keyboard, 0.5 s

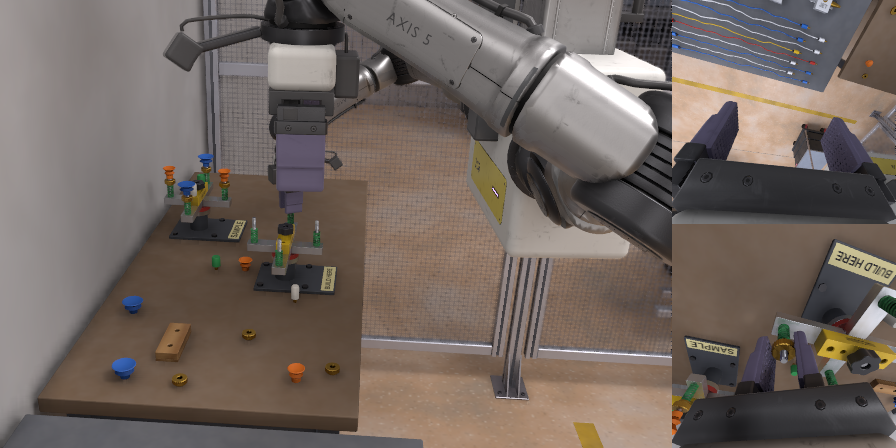R -79 607 1492, 0 100 0, 40 0 -92, 24. L -24 205 618, 0 100 0, -4 0 100, 94. Base. Camera 1592, 1 40 92, 100 -4 0

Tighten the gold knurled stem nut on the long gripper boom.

R> f1 e43 x24
